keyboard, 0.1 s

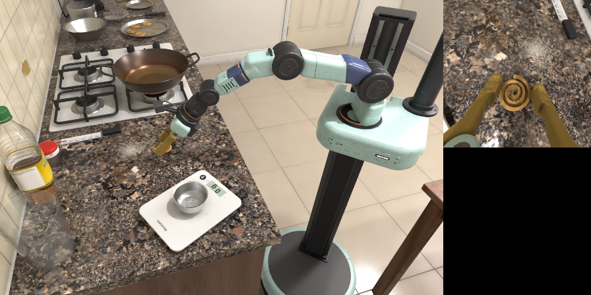R -175 617 718, -64 77 1, 9 5 99, 47. Camera 1593, 0 66 75, 100 0 0

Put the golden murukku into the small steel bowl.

> d10 r11 s18 k1 l1 x3
